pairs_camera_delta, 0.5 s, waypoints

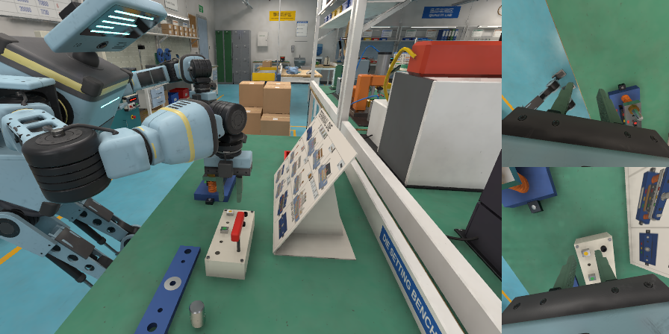R -53 76 676, 1 90 43, 99 4 -11, 36. L -196 -195 1103, 0 91 41, 80 25 -55, 45. Base. Camera 449, 0 -91 -42

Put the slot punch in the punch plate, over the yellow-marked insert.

R: position x=+0 y=+13 z=-2 rotation rx=-0.1 ry=+0.1 rz=-0.2 | L: position x=+0 y=+0 z=+0
